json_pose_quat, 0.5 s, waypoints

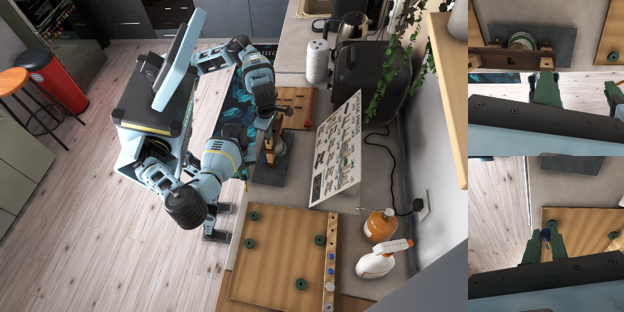R 379 -222 1069, 5 -22 -97, 99 16 2, 16. L 466 -69 1134, 0 0 -100, -34 -94 0, 0. Base. Camera 570 -783 2028, -21 55 -81, 98 12 -17
{"right": {"position": [0.379, -0.222, 1.069], "rotation": [0.092, 0.644, 0.757, -0.067], "gripper": 0.016}, "left": {"position": [0.466, -0.069, 1.134], "rotation": [0.002, 0.985, -0.175, 0.001], "gripper": 0.000}, "base": [0.000, 0.000, 0.000]}

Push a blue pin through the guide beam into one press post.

{"right": {"position": [0.363, -0.158, 1.068], "rotation": [0.160, 0.390, 0.906, -0.046], "gripper": 0.000}}
